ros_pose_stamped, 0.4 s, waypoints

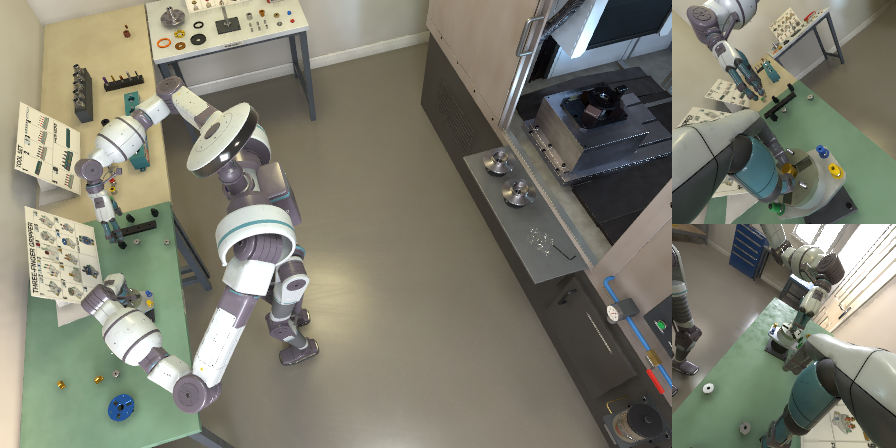R 543 -270 193, 0 0 -100, 8 100 0, 106, tips 21 -7 154, 30 117 157, 6 122 155. L 552 27 144, 9 -1 -100, -1 100 -1, 6, tips 22 -39 153, 24 -76 155, 9 -56 79. Base. Camera -76 993 1805, -11 -52 -84, -96 28 -5
right_pose: {position: {x: 0.5432, y: -0.2698, z: 0.1927}, orientation: {x: -0.040, y: -0.999, z: -0.001, w: 0.001}}
right_gripper: {position: 0.1056}
right_thumb: {thumb_x: 0.0210, thumb_y: -0.0068, thumb_z: 0.1536}
right_index: {index_x: 0.0298, index_y: 0.1165, index_z: 0.1572}
right_middle: {middle_x: 0.0057, middle_y: 0.1217, middle_z: 0.1549}
left_pose: {position: {x: 0.5521, y: 0.0274, z: 0.1439}, orientation: {x: -0.007, y: 0.999, z: -0.003, w: 0.044}}
left_gripper: {position: 0.0061}
left_thumb: {thumb_x: 0.0224, thumb_y: -0.0393, thumb_z: 0.1527}
left_index: {index_x: 0.0242, index_y: -0.0757, index_z: 0.1546}
left_middle: {middle_x: 0.0089, middle_y: -0.0557, middle_z: 0.0789}
base: {forward: 0.0000, left: 0.0000, turn_left: 0.000}

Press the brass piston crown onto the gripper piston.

right_pose: {position: {x: 0.5431, y: -0.2699, z: 0.1926}, orientation: {x: -0.040, y: -0.999, z: -0.001, w: 0.001}}
right_gripper: {position: 0.1060}
right_thumb: {thumb_x: 0.0211, thumb_y: -0.0067, thumb_z: 0.1537}
right_index: {index_x: 0.0297, index_y: 0.1219, index_z: 0.1548}
right_middle: {middle_x: 0.0058, middle_y: 0.1219, middle_z: 0.1549}
left_pose: {position: {x: 0.5522, y: 0.0275, z: 0.1397}, orientation: {x: -0.007, y: 0.999, z: -0.003, w: 0.044}}
left_gripper: {position: 0.0000}
left_thumb: {thumb_x: 0.0235, thumb_y: -0.0462, thumb_z: 0.1508}
left_index: {index_x: 0.0250, index_y: -0.0692, index_z: 0.1528}
left_middle: {middle_x: 0.0089, middle_y: -0.0550, middle_z: 0.0795}
base: {forward: 0.0000, left: 0.0001, turn_left: 0.000}
